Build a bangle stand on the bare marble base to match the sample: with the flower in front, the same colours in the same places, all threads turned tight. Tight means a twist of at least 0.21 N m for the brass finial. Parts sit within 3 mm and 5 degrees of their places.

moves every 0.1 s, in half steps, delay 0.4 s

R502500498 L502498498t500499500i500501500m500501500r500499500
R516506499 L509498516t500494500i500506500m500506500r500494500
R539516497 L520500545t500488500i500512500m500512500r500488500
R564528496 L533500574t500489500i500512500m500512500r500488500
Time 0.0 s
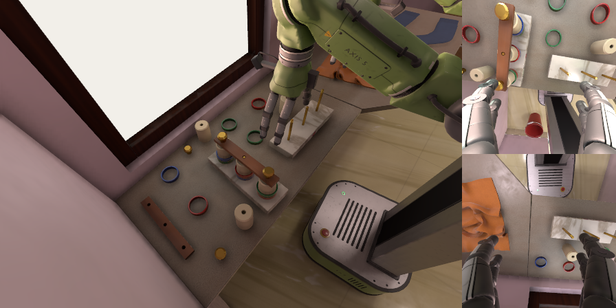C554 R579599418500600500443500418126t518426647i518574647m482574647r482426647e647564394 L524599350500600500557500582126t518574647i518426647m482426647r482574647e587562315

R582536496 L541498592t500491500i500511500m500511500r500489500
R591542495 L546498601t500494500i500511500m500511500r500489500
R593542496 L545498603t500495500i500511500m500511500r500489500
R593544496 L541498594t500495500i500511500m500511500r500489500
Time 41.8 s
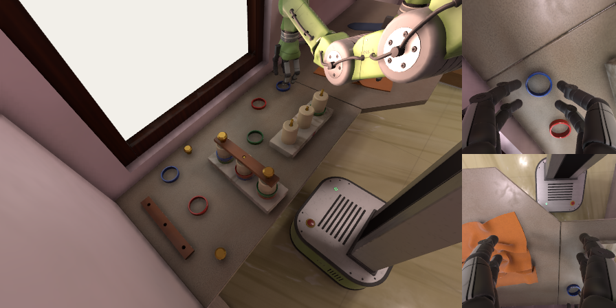C554 R614618423500600500432500426126t518426647i518574647m482574647r482426647e667576371 L538639444500600500531500405056t519536646i518464646m482464646r482536646e561578370

hold
Lt500495500i500505500m500505500r500496500
Lt500496500i500505500m500504500r500496500
L500500498t500496499i500506499m500506499r500494499
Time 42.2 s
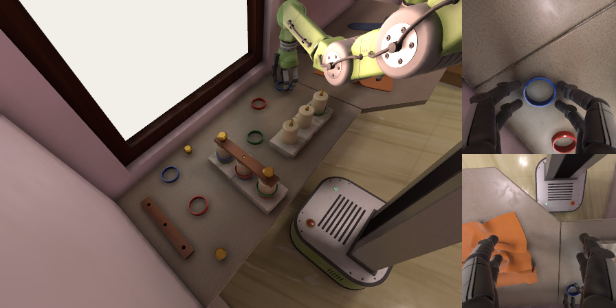C554 R614618423500600500432500426126t518426647i518574647m482574647r482426647e667576371 L538648444500600499531500405054t519535646i518465646m482465646r482535646e561578371

Lt500486497i500520495m500520495r500480495
L501496496t500477492i500532488m500533488r500468488
L504472491m500531489r500469489
L510448480t500482494i500526491m500526491r500474491
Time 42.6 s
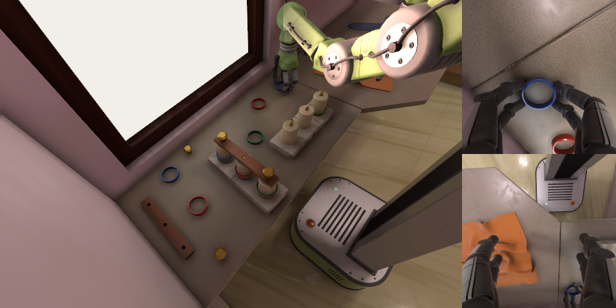C554 R614618423500600500432500426126t518426647i518574647m482574647r482426647e667576371 L538648444500600500531500405044t519530646i518470646m482470646r482531646e561579371

L522434459t499486496i500521494m500521494r500480494
L535434437500500498500t499489497i500517495m500517495r500483496
L541434426t499491498i500515496m500515496r500486497
L542434423t499492498i500513497m500513497r500487497
L541434424i500512497m500512497r500487497
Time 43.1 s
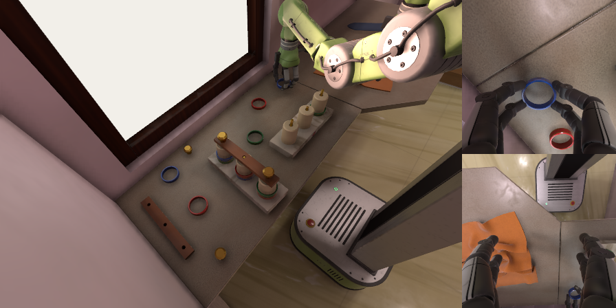C554 R614618423500600500432500426126t518426647i518574647m482574647r482426647e667576371 L539643443499600500530500405039t519527646i518472646m482472646r482528646e562580368

L541436424t500492498i500511497m500511497r500488497
L541436426
L543440425
L546462419
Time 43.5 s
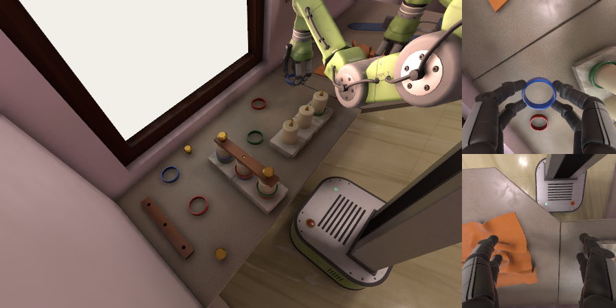C554 R614617423500600500432500426126t518426647i518574647m482574647r482426647e667576371 L546630429500600502531502405040t519528646i518472646m482472646r482529646e566583355

L545490417
L535520437
L519538465
L509532485
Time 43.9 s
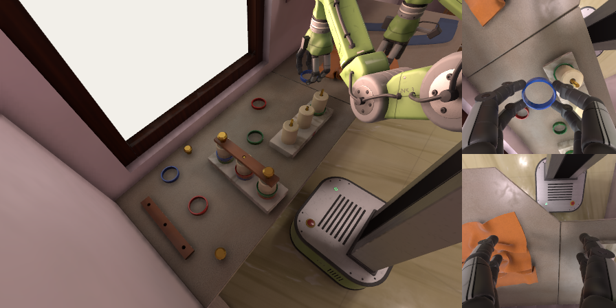C554 R614618423500600500432500426126t518426647i518574647m482574647r482426647e667576371 L555616414500600502530502405041t519528646i518471646m482472646r482529646e571581342

hold
hold
hold
L500514498
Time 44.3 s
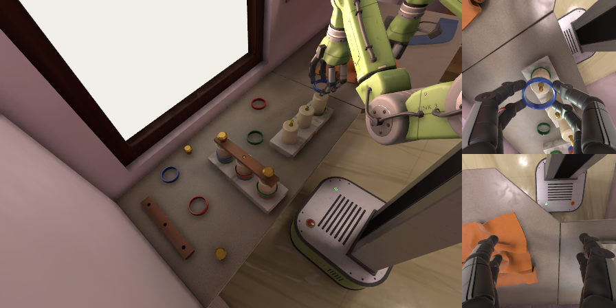C554 R614617423500600500432500426126t518426647i518574647m482574647r482426647e667576371 L561619401500600501531501405041t519528646i518471646m482472646r482529646e574583330

L500528498498500500500e500510498
L500538500e501510494
L500540500
L500552500
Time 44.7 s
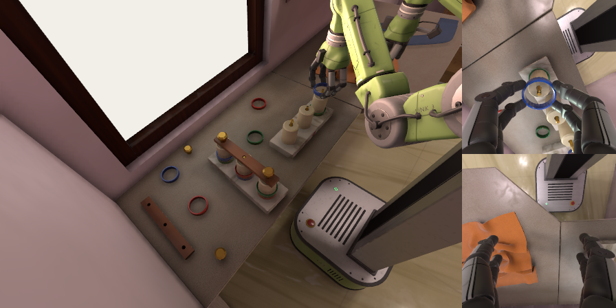C554 R614618423500600500432500426126t518426647i518574647m482574647r482426647e667576371 L562620401500600500531500405041t519528646i518471646m482472646r482529646e574584329

L500560500
L500552500
L500532498
L500516498
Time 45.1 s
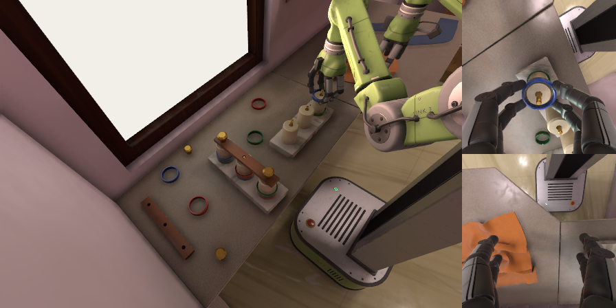C554 R614617423500600500432500426126t518426647i518574647m482574647r482426647e667576371 L562627400500600499531499405041t519528646i518471646m482472646r482529646e574587328

L500506498502500500500t499494498i501509498m501509498r501491498
Lt500498500i500503500m500503500r500497500
L500498498t500501500i500499500m500499500r500501500
Lt500501500i500499500m500499500r500501500
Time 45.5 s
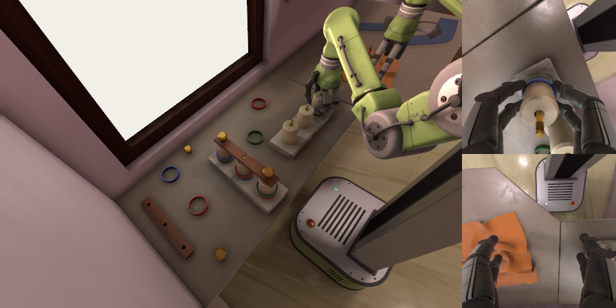C554 R614617423500600500432500426126t518426647i518574647m482574647r482426647e667576371 L562638401500600499531499405041t519528646i518471646m482472646r482529646e574590327

Lt500502500i500498500m500498500r500502500
Lt500502500i500498500m500498500r500502500
Lt500505500i500495500m500494500r500505500
Li500495500r500505500
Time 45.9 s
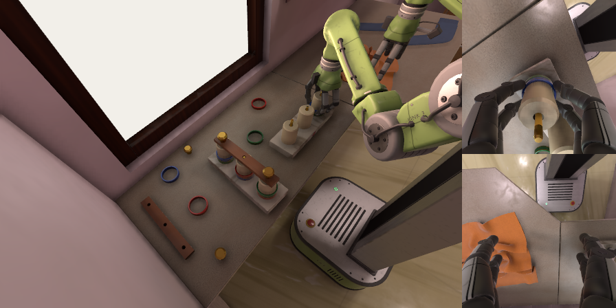C554 R614617423500600500432500426126t518426647i518574647m482574647r482426647e667576371 L562638400500600500531500405044t519530646i518470646m482470646r482530646e574591326

hold
L500488500r500502500
L500460500t499501500
L498430500
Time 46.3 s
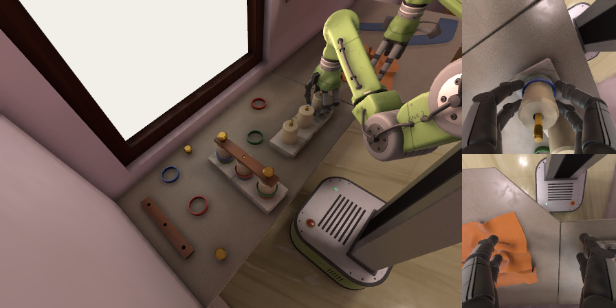C554 R614617423500600500432500426126t518426647i518574647m482574647r482426647e667576371 L562638400500600500531500405050t519533646i518467646m482467646r482533646e574591326

L493408495
L476404489
L445420477
L417446465
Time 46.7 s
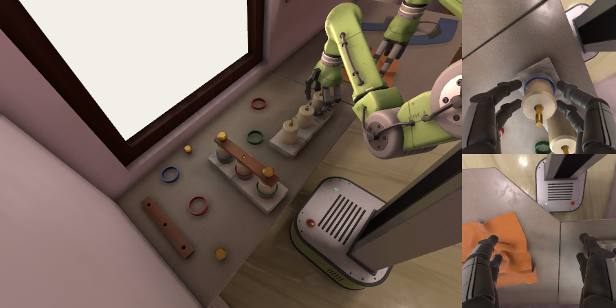C554 R614617423500600500432500426126t518426647i518574647m482574647r482426647e667576371 L562633401500600500531500405055t519536646i518464646m482464646r482536646e574590327

L400468458
L395480455
L393486455
L392490457
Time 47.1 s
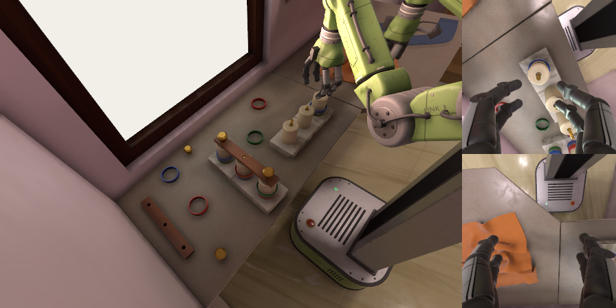C554 R614617423500600500432500426126t518426647i518574647m482574647r482426647e667576371 L554615397500600501531500405056t518536646i518464646m482464646r482536646e574581328

L394490457
L395488453
L401488442
L407488431
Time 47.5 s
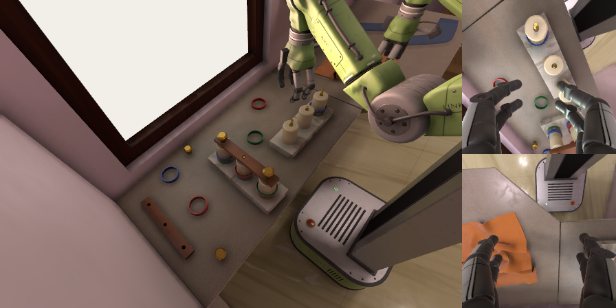C554 R614617423500600500432500426126t518426647i518574647m482574647r482426647e667576371 L533611389501600500531500405056t518536646i518464646m482464646r482536646e572576328

L420490419
L427490412
L432490407
L431488407
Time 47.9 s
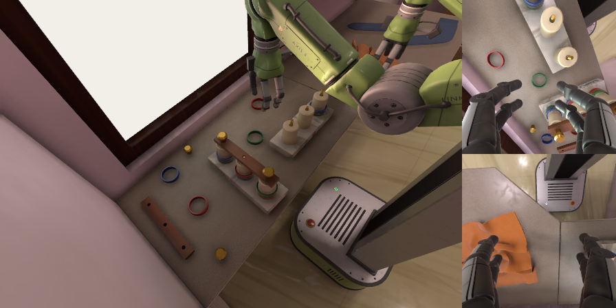C554 R614617423500600500432500426126t518426647i518574647m482574647r482426647e667576371 L512609378501600500531500405056t518536646i518464646m482464646r482536646e566573331

L432490407
L432496407
L432506407
L434522410
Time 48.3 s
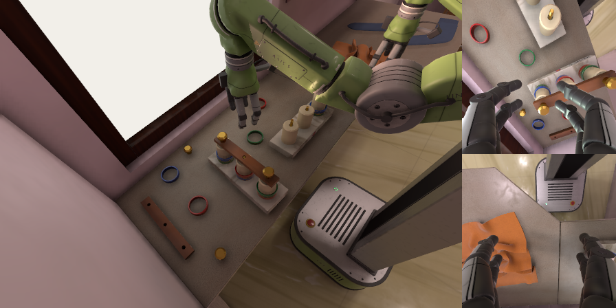C554 R614617423500600500432500426126t518426647i518574647m482574647r482426647e667576371 L496607361501600501531500405056t518536646i518464646m482464646r482536646e562570330

L441544417
L447564425
L450574431
L450578431
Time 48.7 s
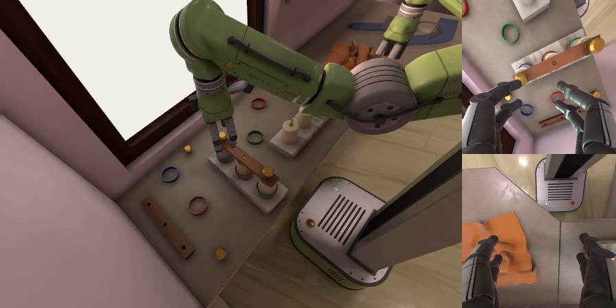C554 R614617423500600500432500426126t518426647i518574647m482574647r482426647e667576371 L482607342501600501531501405056t518536646i518464646m482464646r482536646e554568328

L452580434
L459578441
L472574458
L484558477
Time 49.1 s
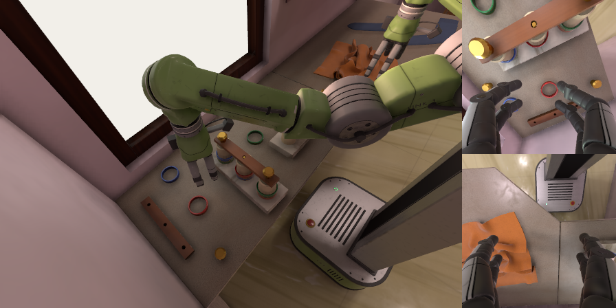C554 R614617423500600500432500426126t518426647i518574647m482574647r482426647e667576371 L471620327502600501530500405056t518536646i518464646m482464646r482536646e546573325

L495532493
hold
hold
L502498500
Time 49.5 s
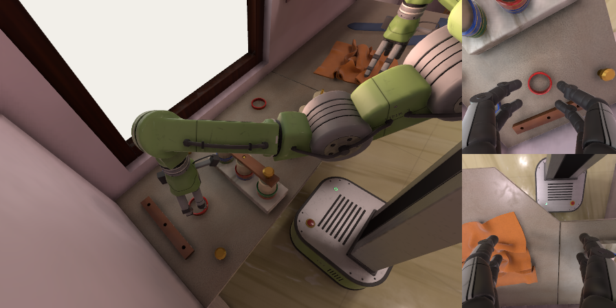C554 R614617423500600500432500426126t518426647i518574647m482574647r482426647e667576371 L463636316502600501530500405056t518536646i518464646m482464646r482536646e539577321

hold
hold
L502516500500500502500
L504536501
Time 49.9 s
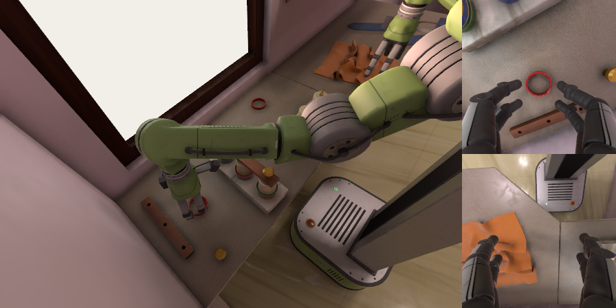C554 R614617423500600500432500426126t518426647i518574647m482574647r482426647e667576371 L462638316501600500531500405056t518536646i518464646m482464646r482536646e539579321

L504544501
L502540500t500499500i500501500m500501500r500499500
L502528500t500495500i500505500m500505500r500495500
L504512501
L502502500t500495500i500505500m500505500r500495500
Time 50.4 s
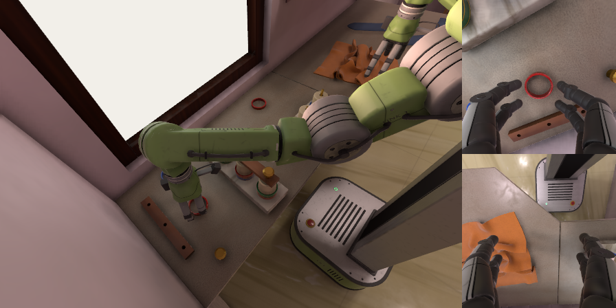C554 R614617423500600500432500426126t518426647i518574647m482574647r482426647e667576371 L463642316500600500530500405056t518536646i518464646m482464646r482536646e539580321

Lt500496500i500505500m500505500r500495500
Lt500491498i500514497m500513497r500486497
Lt500479494i500531490m500530490r500470490
Lt500471489i500540482m500538483r500462483
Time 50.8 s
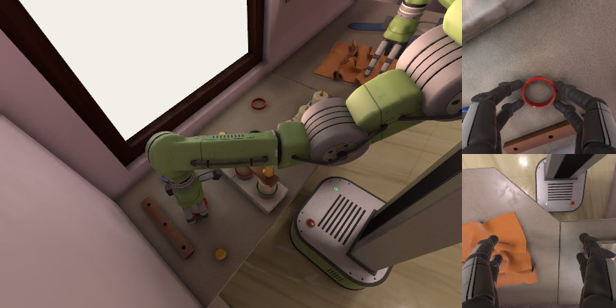C554 R614617423500600500432500426126t518426647i518574647m482574647r482426647e667576371 L462648316500600500531500405049t518532646i518467646m482467646r482533646e539581321

Lt500475491i500535486m500532487r500467487
L504498501t500480493i500529489m500526491r500474491
L504496501t499483495i500525492m500520494r500480494
Lt499485496i500522494m500518495r500482495
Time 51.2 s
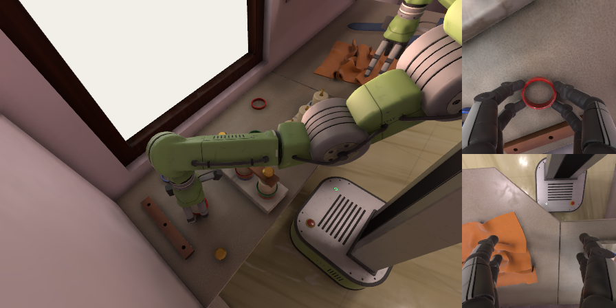C554 R614617423500600500432500426126t518426647i518574647m482574647r482426647e667576371 L463649316500600500531500405043t518530646i518470646m482472646r482528646e539581321

Lt499487496i500520494m500516495r500483495
Li500519495m500515496r500485496
Lt499488497i500518495m500514496r500486496
L504488503
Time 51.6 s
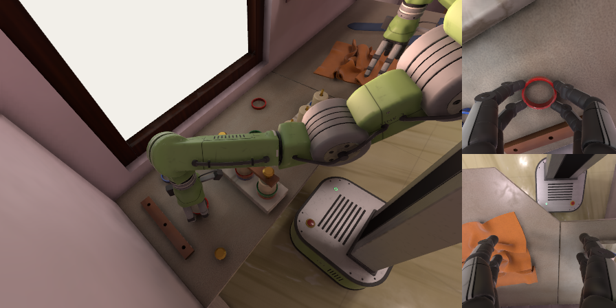C554 R614617423500600500432500426126t518426647i518574647m482574647r482426647e667576371 L463648316500600500531500405042t519529646i518471646m482473645r482527646e540582321

L509462508
L517438518r500485496
L530424536
L541418553
L545416560
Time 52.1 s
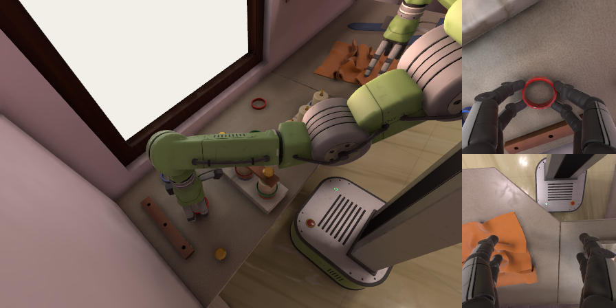C554 R614617423500600500432500426126t518426647i518574647m482574647r482426647e667576371 L463647316500600500531500405043t519530646i518471646m482473646r482528646e540581321

L547418560
L545420560
L547422562
L550430567
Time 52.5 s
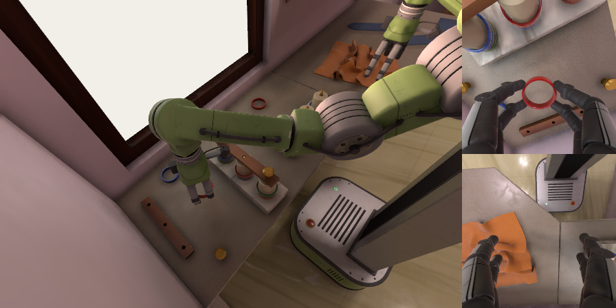C554 R614617423500600500432500426126t518426647i518574647m482574647r482426647e667576371 L469631324499600500531500405043t519530646i518471646m482473646r482528646e545580323

L555446572
L558470577
L560490581
L563500584
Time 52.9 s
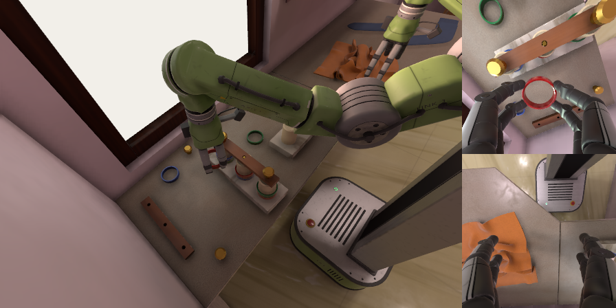C554 R614617423500600500432500426126t518426647i518574647m482574647r482426647e667576371 L479615337499600500531500405043t519530646i518471646m482473646r482528646e552576326

L567502586
L566500588
L569498587
L571498583
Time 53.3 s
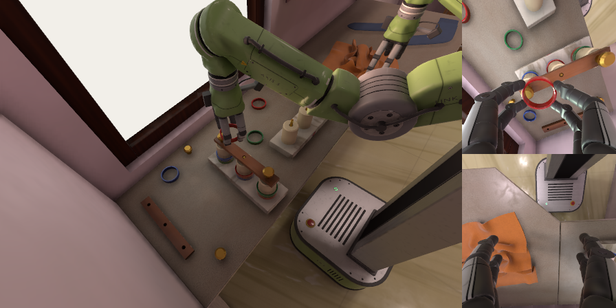C554 R614617423500600500432500426126t518426647i518574647m482574647r482426647e667576371 L490610352499600500531500405043t519530646i518471646m482473646r482528646e558573329

L579502566t499487496i501519494m501514496r501485496
L588510529i501519494m501514496r501485496
L597518494i501519494m501514496r501485496
L598524466t499486496i501519494m501515496r501484496
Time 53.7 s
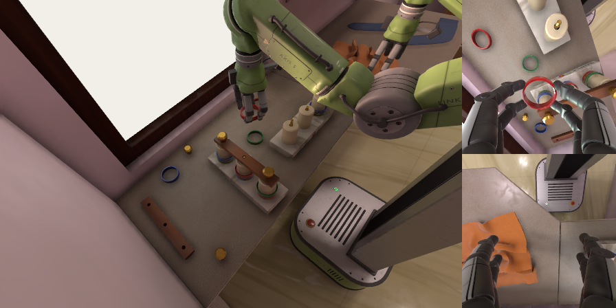C554 R614617423500600500432500426126t518426647i518574647m482574647r482426647e667576371 L504610370499600499531500405043t519530646i518471646m482473646r482528646e564574330

L585530460i501520494m501516496r501483495
L559544471t499485496i501521494m501517496r501483495
L531546486i501521494m501517496r501483495
L511528496t500486496i501521494m501517495r501483495
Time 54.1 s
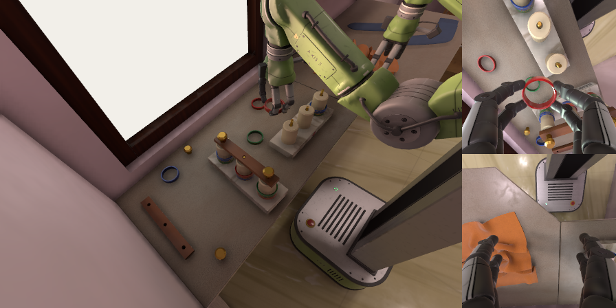C554 R614618423500600500432500426126t518426647i518574647m482574647r482426647e667576371 L522612375499600500531500405043t519530646i518471646m482473646r482528646e572577326

Li501520494m501516495r501483495
Li501520494m501516495r501484495
L500500498i501520495m501515496r501484496
Lt499486496i501520494m501515496r501484496
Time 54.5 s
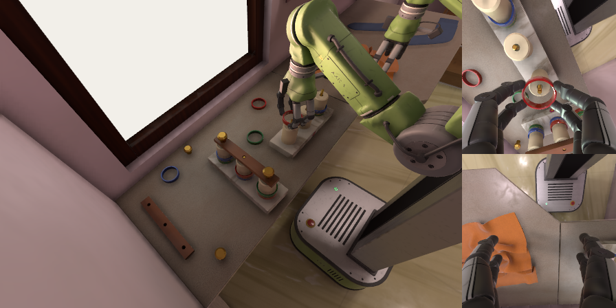C554 R615617423500600500432500426126t518426647i518574647m482574647r482426647e667576371 L533620369499600500531500405043t519529646i518471646m482473646r482528646e581584316

Li501520494m502515496r502484496e513454486
L500502498i502520494m502515496r502484496
Li502520495m502515496r502484496
Li502520495m502515496r502484496
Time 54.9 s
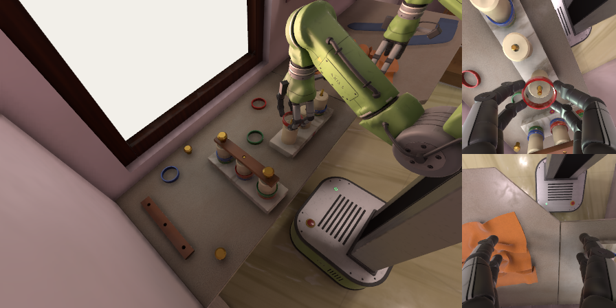C554 R614617423500600500432500426126t518426647i518574647m482574647r482426647e667576371 L533620369500600500531500405043t519529646i518471646m482473646r482528646e582584316

Lt499487496i502519494m502515496r502484495
Li502520494m502515496r502484495
Li502520494m502515496r502484496
L500510500t499486496i502520494m502516495r502483495
L498526500t499485496i502521493m502517495r502482495e505508497
